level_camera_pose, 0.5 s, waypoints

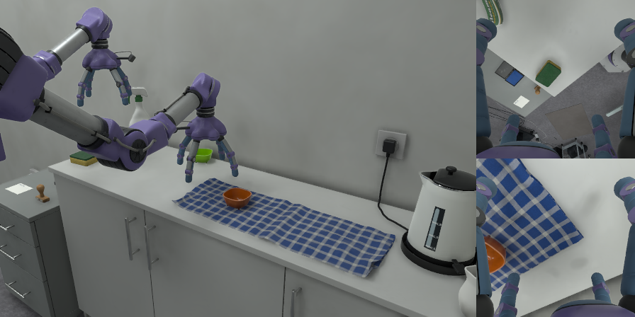R -106 515 1220, -1 100 -1, 45 1 89, 195, tips 0 -110 179, 109 0 179, 0 110 179, -110 0 179. L -503 326 1450, -1 100 0, 82 0 -58, 195, tips 0 110 179, 110 0 179, 0 -110 179, -110 0 179. Camera 600, 0 37 93, 100 0 0
R473629555499600499545501589195t500500500i500500500m500500500r500500500 L374582613499600500582500442195t500500500i500500500m500500500r500500500

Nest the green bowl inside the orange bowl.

R450630583500600501534499594195t500501500 L374582613500600500582500442195
